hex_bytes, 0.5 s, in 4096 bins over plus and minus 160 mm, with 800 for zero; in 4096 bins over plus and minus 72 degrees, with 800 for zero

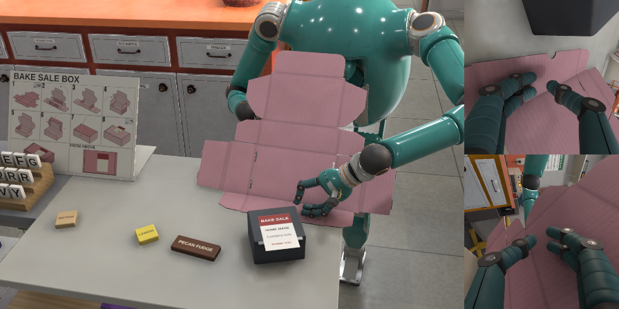R 186 671 1211, 74 -30 -60, -26 -95 15, 13, tips 0 -16 146, 12 14 147, -12 14 146. L 145 812 975, -66 72 22, -68 -69 24, 13, tips 0 15 145, 12 -15 147, -12 -15 146. Base. Camera 1600, -3 55 83, 100 5 0

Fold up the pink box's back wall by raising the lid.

BA25375A97588EA83CE578008008008008008008008008007338D8722800800800E048008008008008447FB80084A7F6800800800
